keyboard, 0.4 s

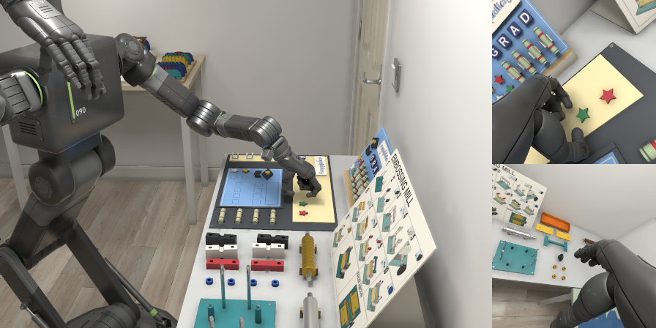R -293 270 866, -1 100 0, 89 1 -45, 96, tips 15 -12 123, 21 106 124, 4 106 125, -13 107 122, -28 104 102. L 140 797 1405, -1 100 0, -99 -1 17, 19, tips 17 -23 106, 17 -71 108, 6 -44 74, -10 -40 66, -21 -39 59. Base. Camera 818, -1 44 90, 100 2 0

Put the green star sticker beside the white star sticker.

L> d5 f3 s6 q4
